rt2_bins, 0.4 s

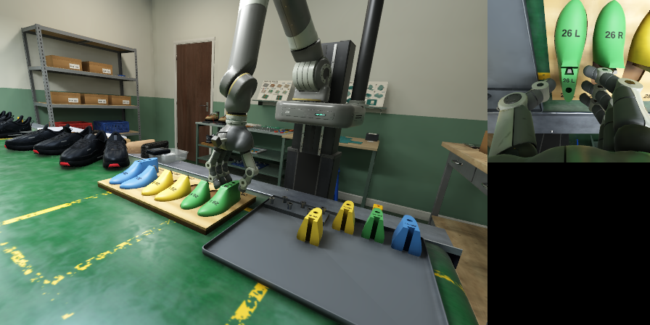R 453 -50 80, 0 -1 -100, 6 -100 1, 48, tips 0 -37 176, 30 34 178, 0 35 178, -30 34 178. Base. Camera 966 358 317, -78 -57 -26, -60 80 7

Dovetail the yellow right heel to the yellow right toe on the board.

0 127 158 155 128 128 128 174 128 128 128 128 128 128 128 128 128 128 128 128 128 128 128
